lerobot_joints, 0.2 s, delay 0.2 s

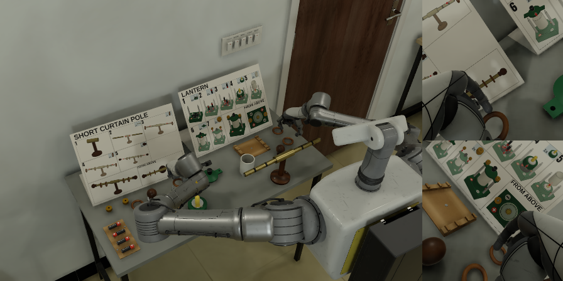R joints 41 50 -46 98 49 -58 24, 713 -255 66, 0 0 -100, 90 43 0, 39, tips 13 13 128, 16 89 129, 7 47 80, -11 43 71. L joints 51 63 -75 107 30 -58 81, 671 298 45, 0 0 -100, -100 -10 0, 27, tips 15 -21 122, 17 -79 124, 7 -48 69, -11 -46 61. Torso joints 716. Base. Camera -489 763 1441, 65 -34 -68, -45 -89 1
{"right_j1.pos": 41.3, "right_j2.pos": 50.0, "right_j3.pos": -46.1, "right_j4.pos": 97.5, "right_j5.pos": 49.2, "right_j6.pos": -57.7, "right_j7.pos": 24.0, "right_grip.pos": 37, "right_thumb_x.pos": 12.9, "right_thumb_y.pos": 12.8, "right_thumb_z.pos": 128.1, "right_index_x.pos": 16.3, "right_index_y.pos": 88.7, "right_index_z.pos": 129.3, "right_middle_x.pos": 6.6, "right_middle_y.pos": 46.9, "right_middle_z.pos": 80.2, "right_ring_x.pos": -10.7, "right_ring_y.pos": 43.2, "right_ring_z.pos": 71.3, "left_j1.pos": 50.9, "left_j2.pos": 62.8, "left_j3.pos": -75.3, "left_j4.pos": 107.0, "left_j5.pos": 29.9, "left_j6.pos": -57.6, "left_j7.pos": 81.4, "left_grip.pos": 26, "left_thumb_x.pos": 14.7, "left_thumb_y.pos": -20.5, "left_thumb_z.pos": 122.4, "left_index_x.pos": 17.4, "left_index_y.pos": -78.6, "left_index_z.pos": 123.7, "left_middle_x.pos": 6.7, "left_middle_y.pos": -48.4, "left_middle_z.pos": 69.0, "left_ring_x.pos": -10.9, "left_ring_y.pos": -46.5, "left_ring_z.pos": 61.3, "t1.pos": 715.6, "forward.pos": 0.0, "left.pos": 0.0, "turn_left.pos": 0.0}

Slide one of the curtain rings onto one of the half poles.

{"right_j1.pos": 41.3, "right_j2.pos": 50.0, "right_j3.pos": -46.0, "right_j4.pos": 97.6, "right_j5.pos": 49.2, "right_j6.pos": -57.7, "right_j7.pos": 24.0, "right_grip.pos": 37, "right_thumb_x.pos": 13.5, "right_thumb_y.pos": 12.5, "right_thumb_z.pos": 128.2, "right_index_x.pos": 16.3, "right_index_y.pos": 88.8, "right_index_z.pos": 129.2, "right_middle_x.pos": 6.6, "right_middle_y.pos": 46.9, "right_middle_z.pos": 80.3, "right_ring_x.pos": -10.7, "right_ring_y.pos": 43.2, "right_ring_z.pos": 71.4, "left_j1.pos": 49.4, "left_j2.pos": 63.7, "left_j3.pos": -73.5, "left_j4.pos": 109.3, "left_j5.pos": 30.3, "left_j6.pos": -56.8, "left_j7.pos": 84.4, "left_grip.pos": 11, "left_thumb_x.pos": 15.7, "left_thumb_y.pos": -31.0, "left_thumb_z.pos": 120.3, "left_index_x.pos": 18.4, "left_index_y.pos": -68.3, "left_index_z.pos": 120.5, "left_middle_x.pos": 6.7, "left_middle_y.pos": -48.5, "left_middle_z.pos": 68.4, "left_ring_x.pos": -10.9, "left_ring_y.pos": -46.6, "left_ring_z.pos": 60.7, "t1.pos": 715.6, "forward.pos": 0.0, "left.pos": 0.0, "turn_left.pos": 0.0}
